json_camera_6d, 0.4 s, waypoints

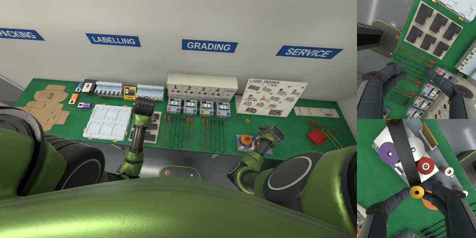R 574 130 952, 0 42 91, -63 70 -33, 20, tips 0 -20 145, 12 18 146, -12 17 146. L -161 -20 781, 0 42 91, -28 -87 41, 38, tips 0 28 145, 12 -27 147, -12 -27 147. Base. Camera 1010, 0 -42 -91
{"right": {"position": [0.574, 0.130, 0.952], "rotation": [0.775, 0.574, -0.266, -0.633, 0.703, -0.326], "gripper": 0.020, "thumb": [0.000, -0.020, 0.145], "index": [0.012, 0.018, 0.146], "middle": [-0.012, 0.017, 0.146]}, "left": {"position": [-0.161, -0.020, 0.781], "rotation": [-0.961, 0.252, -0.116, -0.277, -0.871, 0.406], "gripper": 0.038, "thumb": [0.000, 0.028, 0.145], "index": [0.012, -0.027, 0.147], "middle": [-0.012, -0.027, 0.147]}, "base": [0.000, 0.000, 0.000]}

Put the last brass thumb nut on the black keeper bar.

{"right": {"position": [0.573, 0.128, 0.947], "rotation": [0.999, -0.038, 0.018, 0.042, 0.903, -0.427], "gripper": 0.029, "thumb": [0.000, -0.024, 0.145], "index": [0.012, 0.022, 0.145], "middle": [-0.012, 0.022, 0.146]}, "left": {"position": [-0.161, -0.019, 0.781], "rotation": [-0.961, 0.252, -0.116, -0.277, -0.871, 0.405], "gripper": 0.038, "thumb": [0.000, 0.028, 0.145], "index": [0.012, -0.027, 0.147], "middle": [-0.012, -0.027, 0.147]}, "base": [0.000, 0.000, 0.000]}
